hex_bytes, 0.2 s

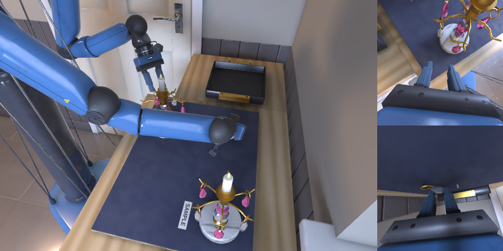R 170 635 630, 40 62 68, -86 0 50, 24. L -122 561 773, 28 87 -41, -82 0 -57, 38. Base. Camera 668, 0 71 71, 100 0 0

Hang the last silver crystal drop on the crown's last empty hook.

8037FF804800800800FFF80080080080080080097F800800800
